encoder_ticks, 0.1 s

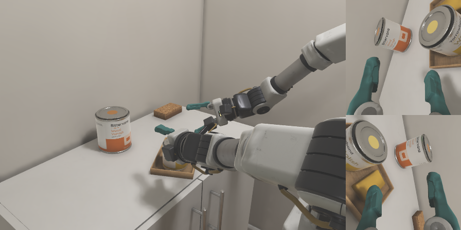R joints -80 16 -66 134 -37 -42 -43, 488 7 122, 78 53 -34, 37 5 93, 64. L joints 101 49 97 146 8 -21 -140, 465 169 121, 89 -30 -34, -37 -6 -93, 64. Torso joints 497. Camera 51 668 483, 57 -72 -40, -79 -62 0
1142,2228,1295,3578,1628,1573,1555,64,3192,2609,3148,3708,2145,1806,460,64,497

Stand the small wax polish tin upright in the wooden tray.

1093,2061,1232,3580,1551,1685,1500,72,3315,2589,3252,3695,2177,1906,464,72,498
